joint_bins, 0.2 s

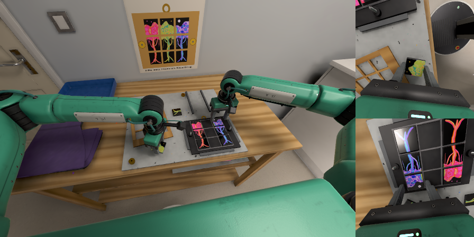R joints 81 58 -88 112 -97 87 -125, 530 -291 57, -1 0 -100, 1 100 0, 57. L joints 86 23 -94 120 -96 87 -16, 418 17 67, 0 0 -100, -91 41 0, 49. Torso joints 587. Base. Head -10 49. Camera 132 -14 556, 65 -11 -75, -17 -99 0

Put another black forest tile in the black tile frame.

132 125 132 113 134 134 134 140 129 107 132 103 133 131 136 90 128 128 128 128 128 128
